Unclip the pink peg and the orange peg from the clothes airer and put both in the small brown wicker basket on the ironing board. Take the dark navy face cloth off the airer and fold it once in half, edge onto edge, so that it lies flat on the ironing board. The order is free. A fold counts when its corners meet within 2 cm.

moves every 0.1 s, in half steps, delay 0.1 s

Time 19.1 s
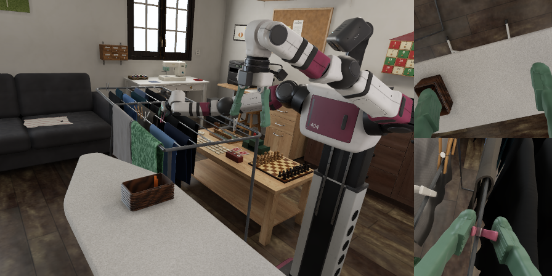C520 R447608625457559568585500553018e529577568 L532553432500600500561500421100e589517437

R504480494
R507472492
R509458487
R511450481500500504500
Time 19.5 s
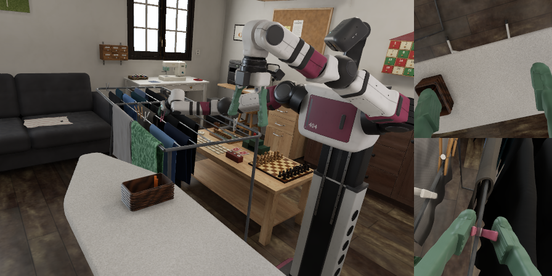C520 R447605625457559568585500553018e531577571 L531553433501600500561499421100e589517437

R498452472493502508500
R478452466487502509500
R472462472487502509500
R478476478491502507500
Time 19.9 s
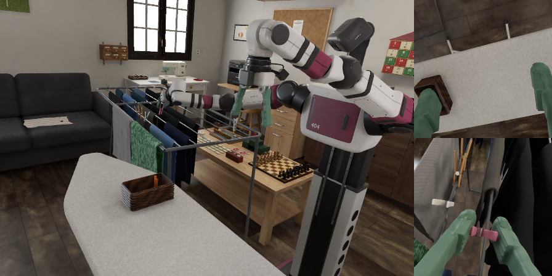C520 R446594618454561565585508552018e530573573 L532553432500600500561500421100e589517436

R491488487
R500494494498500502500
hold
hold
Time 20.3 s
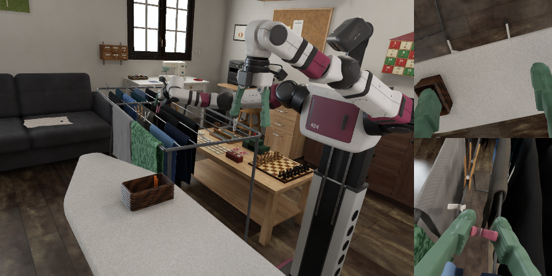C520 R443592615453562564585512551018e528571571 L532553432500600500561500421100e589517437

hold
hold
R498500500
hold
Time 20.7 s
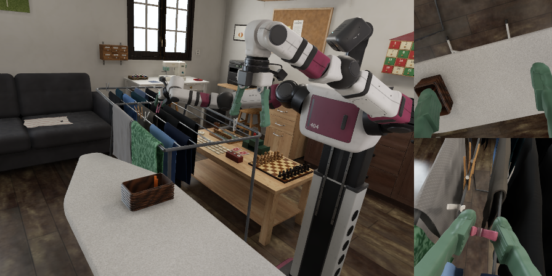C520 R443592616453562563585512551018e528571571 L532553432500600500561500421100e589517437

hold
hold
hold
R485486491505496510500
R465470479510492521500
